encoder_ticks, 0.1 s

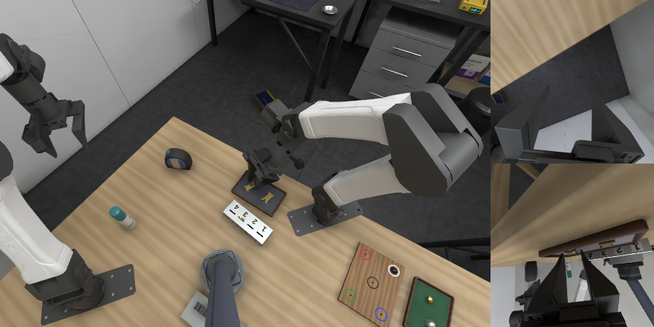R joints 20 -20 151 39 41 -79, 197 -146 19, -15 74 -65, -98 -21 -2, 29. L joints 1 27 75 81 90 -1, 397 295 108, -4 -1 -100, 3 100 -1, 75. Camera -95 -22 631, 50 -17 -85, -32 -95 0
2271,1819,3771,2492,2519,1151,29,2057,2353,2899,2967,3068,2040,75

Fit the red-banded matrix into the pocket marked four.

2271,1825,3771,2488,2512,1151,29,2057,2353,2899,2967,3068,2040,75
